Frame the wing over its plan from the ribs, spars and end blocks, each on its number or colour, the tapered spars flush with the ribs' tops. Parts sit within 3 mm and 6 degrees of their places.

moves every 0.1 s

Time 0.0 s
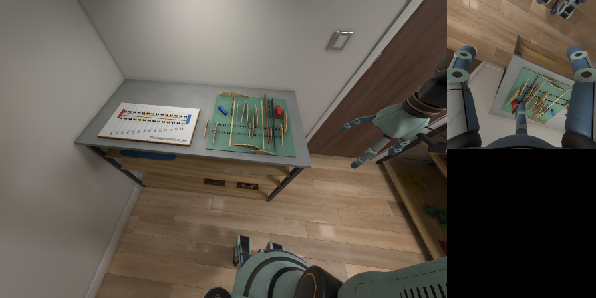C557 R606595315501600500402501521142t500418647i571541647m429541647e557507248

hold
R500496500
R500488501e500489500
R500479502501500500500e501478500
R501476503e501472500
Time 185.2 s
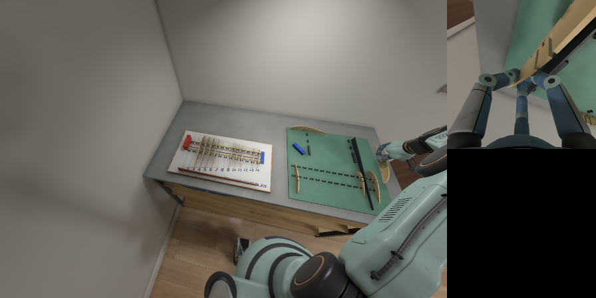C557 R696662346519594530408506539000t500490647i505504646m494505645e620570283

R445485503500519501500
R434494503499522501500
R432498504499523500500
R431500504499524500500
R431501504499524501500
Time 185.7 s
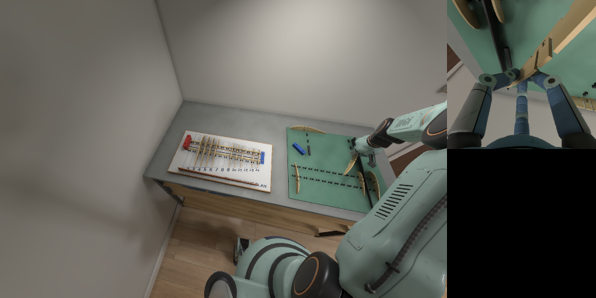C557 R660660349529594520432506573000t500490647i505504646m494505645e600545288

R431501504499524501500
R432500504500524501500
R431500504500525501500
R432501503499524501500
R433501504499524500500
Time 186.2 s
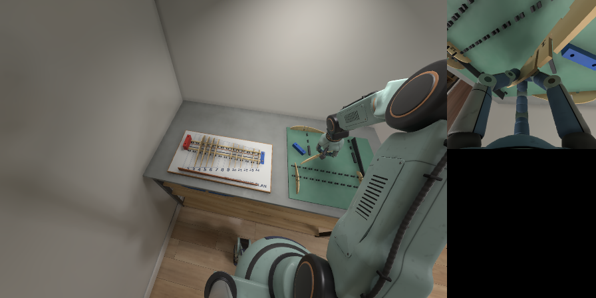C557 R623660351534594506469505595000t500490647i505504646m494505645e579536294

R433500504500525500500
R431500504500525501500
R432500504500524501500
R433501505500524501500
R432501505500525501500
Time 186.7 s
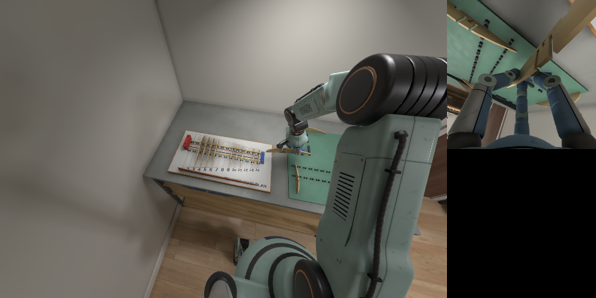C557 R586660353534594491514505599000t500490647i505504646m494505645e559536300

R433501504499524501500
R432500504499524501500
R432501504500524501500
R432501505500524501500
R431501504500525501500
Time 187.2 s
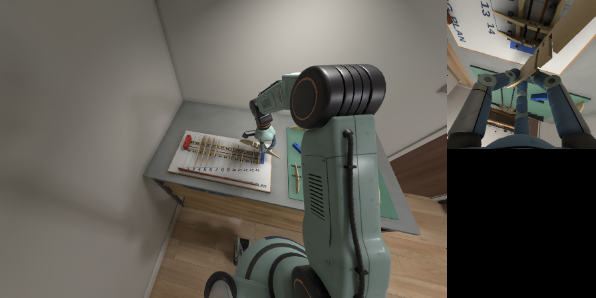C557 R549660355527594477556505583000t500490647i505504646m494505645e542542305

R432500505500525501500
R433500505500524501500
R433501504500524502500
R433501504500524502500
R432500505500524501500
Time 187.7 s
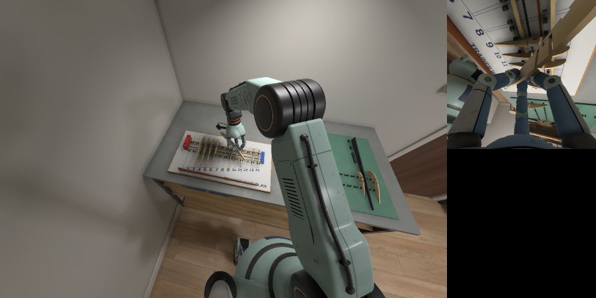C557 R512660357514594468586504550000t500490647i505504646m494505645e527551309

R432501505500525501500
R432501504500525501500
R432500504500524501500
R432500504501524501500
R432501505501524501500
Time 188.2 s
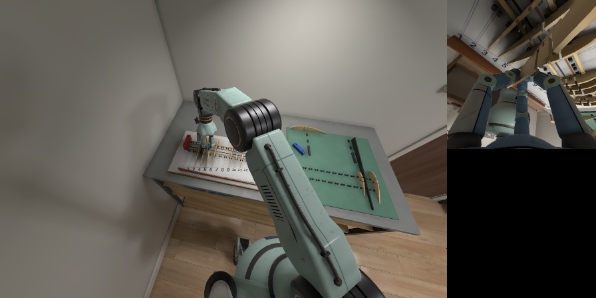C557 R478660359501594466599504512000t500490647i505504646m494505645e512564310

R434501505500524501500
R439503504500522501500
R449507503500519501500
R469513503500512502500
R489518502
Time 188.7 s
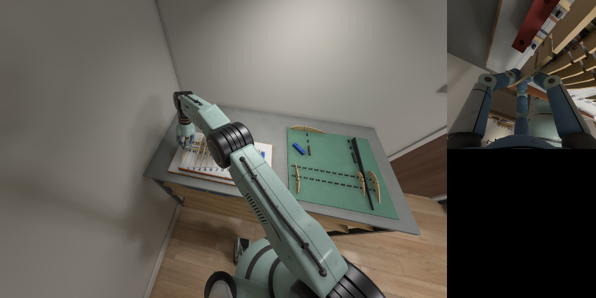C557 R449664361488594468597504477000t500490647i505504646m494505645e501583310

R498513502
R501507501
hold
hold
hold
R500508500501501500500
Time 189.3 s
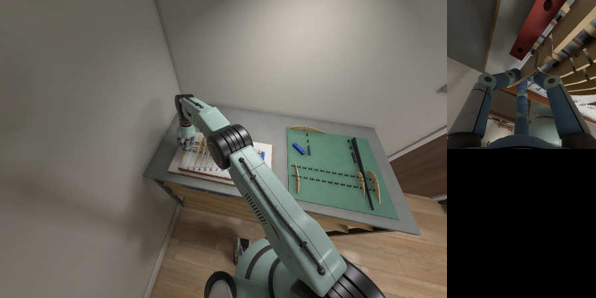C557 R449666362487594468597505477000t500490647i505504646m494505645e501585310

R500515500502502501500
R500514500
R501510500
R500508500
R500507500
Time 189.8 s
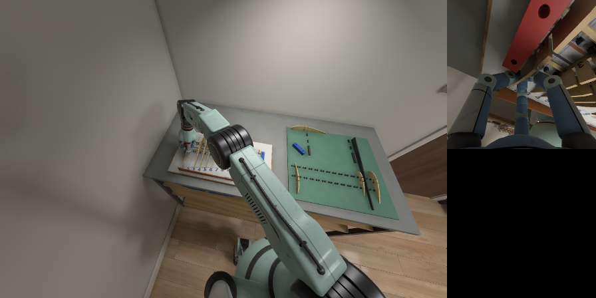C557 R449673362486594470597506475000t500490647i505504646m494505645e501586310

R500506500
R500504500
R500502500
hold
hold
Rt500508496i491494495m509494495
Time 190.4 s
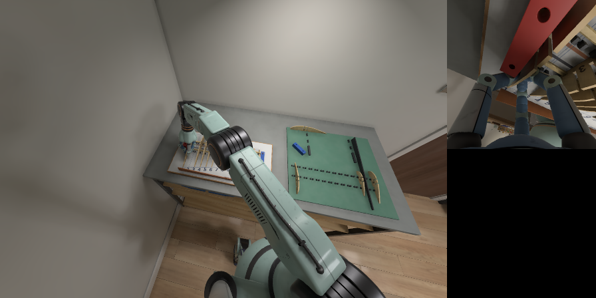C557 R449674362486594470597506475000t500490647i505504646m494505645e501587310

Rt500500501i499500500m501500500
Rt500498500i502501500m498501500
Rt500496499i503502499m497502499
Rt500494499i507503500m494503500
Rt500494499m494502500
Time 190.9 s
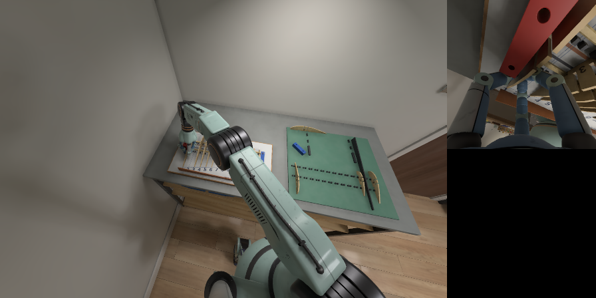C557 R449675361486594470597506475009t500485647i509506646m491507645e501588310

Rt500498500i505502501m495502501
Ri503501500m497501501
hold
hold
R500489500i502500500m499500500
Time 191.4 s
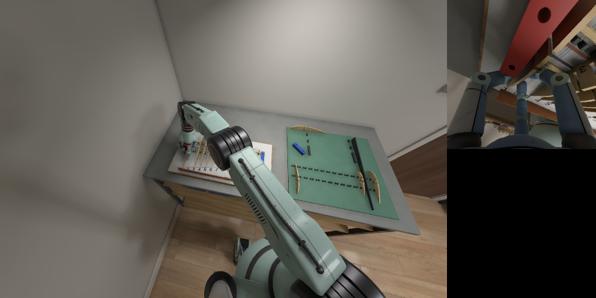C557 R449674361486594470597506475017t500483647i514508646m486509647e501587310

R501477500i502500501
R506470499501498500500
R515470497501494499500t500499500i501501500m499501500
R534479494501486499500
R553491491501479500500
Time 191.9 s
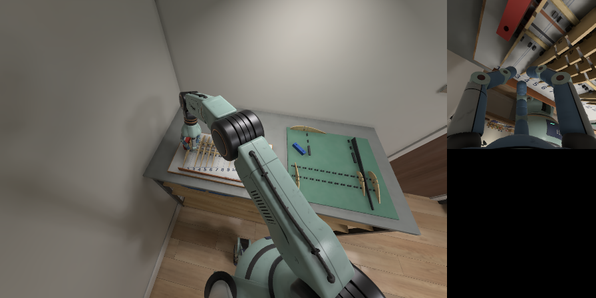C557 R460661360491595470599506490020t500482647i516509646m485509647e505571309

R563497489502476500500
R566499488503475500500
R567500488503474500500
R567500488502474500500
R567500488502474500500
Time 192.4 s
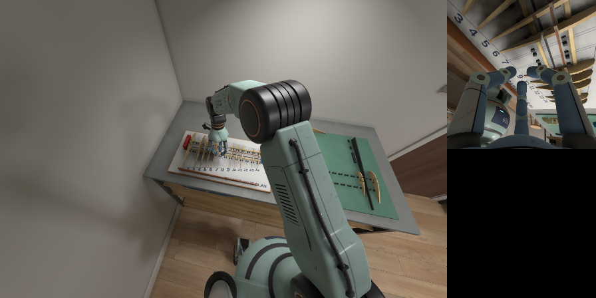C557 R496661353503596473593507537020t500482647i516509646m485509647e519550306

R567500488503474500500
R567500488503474501500
R566500488502474501500
R567500488502474501500
R567500489502474501500
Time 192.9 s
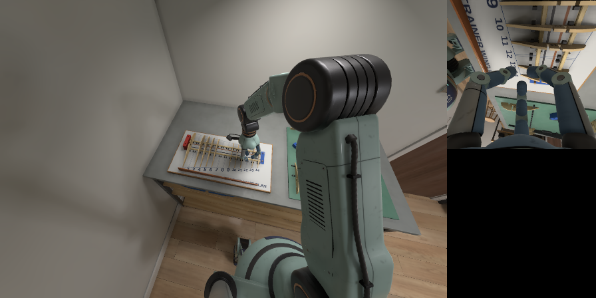C557 R533661345511598482564506577020t500482647i516509646m485509647e536536300

R567500489501474501500
R567500488501474501500
R567500488501474502500
R567500488501474502500
R567500489501474502500
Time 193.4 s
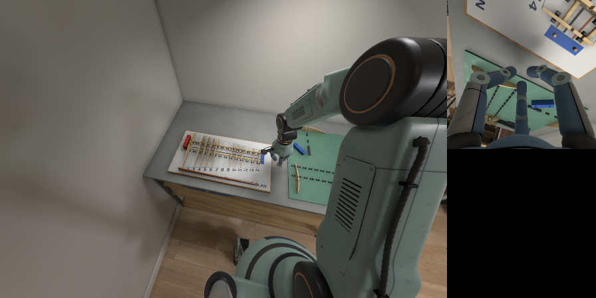C557 R569661338514599491520506598020t500482647i516509646m485509647e554529294

R568500489501474502500
R567500488500475502500
R568500488500474502500
R568500489500474502500
R567500489500475501500
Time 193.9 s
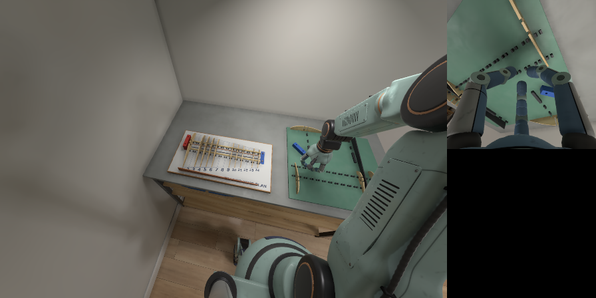C557 R606661331511599498471506596020t500482647i516509646m485509647e573528288

R568500489499474501500
R568500489499474502500
R568501489499474502500
R568501489499474501500
R568500489498474501500
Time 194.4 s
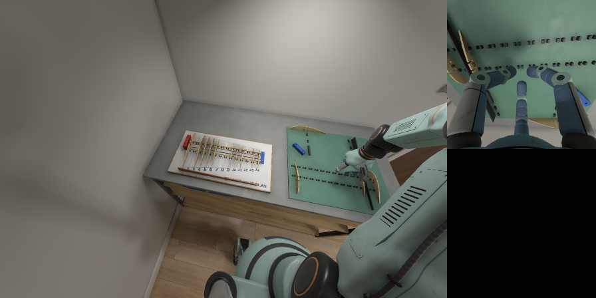C557 R642661325508600500430505571020t500482647i516509646m485509647e593534283

R567500489498474501500
R567500489498474501500
R566501489498474500500
R562505489498475500500
R554510490498479500500
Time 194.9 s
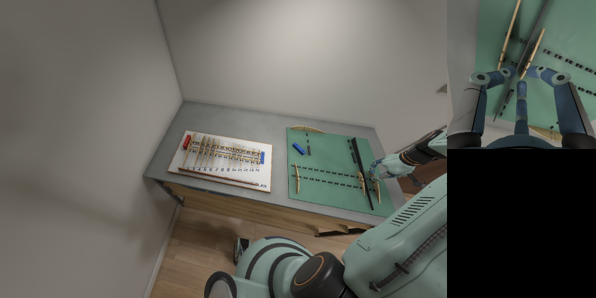C557 R677662318505600499405505531020t500482647i516509646m485509647e612549279

R536516494499486499500
R518519498500493499500
R505513500500497499500
hold
hold
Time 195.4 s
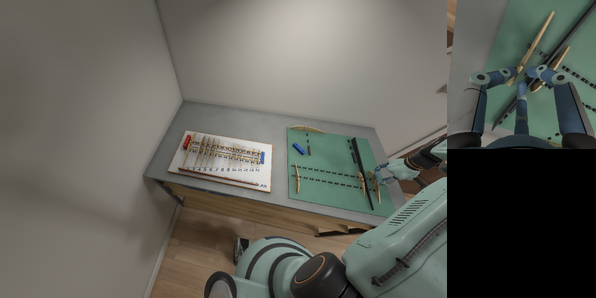C557 R685668316505600499402506521020t500482647i516509646m485509647e619559279

R500500500
R500502500
R500508500
R500514500
R500517500
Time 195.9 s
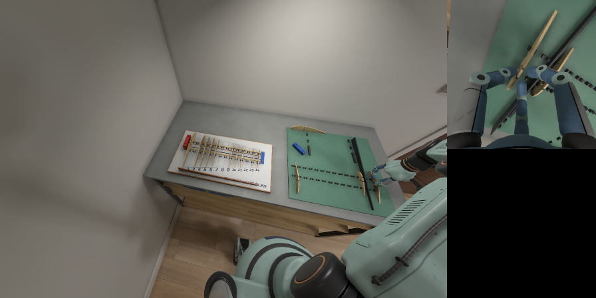C557 R685672316506600499402506521020t500482647i516509646m485509647e619561280

R500515500
R500509500
hold
hold
Rt500505500i496498500m504497500
hold
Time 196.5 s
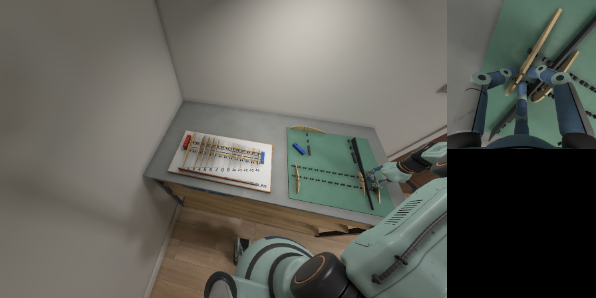C557 R685676316506600499402506521016t500484647i514508646m486508647e620563280

Rt500505500i496498500m504497500
Rt500505500i496497500m505497500
Rt500505500i496497500
Rt500501500i496497500m505497500
Ri498498500m501499500
